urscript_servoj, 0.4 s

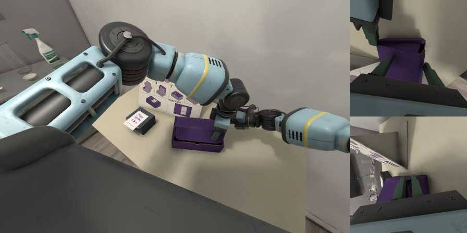R joints 110 25 -128 67 6 32 146, 617 -73 79, 18 81 -56, 21 -59 -78, 16. L joints 125 -2 -118 78 107 -65 -17, 502 -45 135, 4 0 -100, -100 0 -4, 81. Torso joints 444. Base. Head 20 50. Camera 164 26 572, 61 22 -76, 34 -94 0
servoj([1.9237, 0.4421, -2.2275, 1.1744, 0.1034, 0.5649, 2.5493]) # right
rq_move(219) # right
servoj([2.1817, -0.0266, -2.0619, 1.3604, 1.8737, -1.1385, -0.2990]) # left
rq_move(67) # left
set_torso([0.444])
set_base([0.000, 0.000, 0.0000])
set_head([0.3506, 0.8715])

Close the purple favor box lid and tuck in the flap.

servoj([1.9121, 0.4234, -2.2437, 1.1699, 0.0912, 0.5705, 2.5492]) # right
rq_move(225) # right
servoj([2.1488, -0.0415, -2.1019, 1.3642, 1.8203, -1.0781, -0.2633]) # left
rq_move(69) # left
set_base([0.000, 0.000, -0.0001])
